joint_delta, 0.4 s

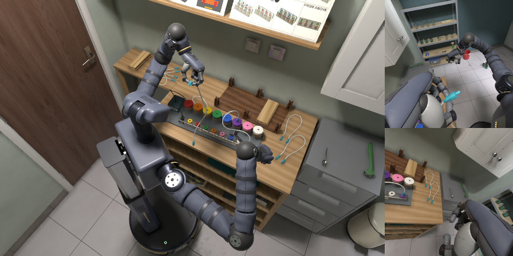R joints 103 74 -56 121 90 -102 45, 419 -324 1227, 0 0 -100, 100 0 0, 15, tips 17 26 107, 17 68 108, 6 44 74, -10 40 66, -22 39 60. L joints 119 28 -46 90 126 -96 47, 304 32 1434, -37 -27 -89, -59 80 0, 1, tips 18 -35 105, 19 -57 107, 6 -45 63, -10 -43 56, -22 -42 51. Torso joints 697. Base. Camera -63 -646 2204, 27 51 -81, 86 -50 -3

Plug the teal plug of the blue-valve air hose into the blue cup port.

R500499500500500500501500t500500500i500500500m500500500r500500500l500500499 L487475507534507516484499t503484491i504516489m500501500r500500500l500500500 B500500500
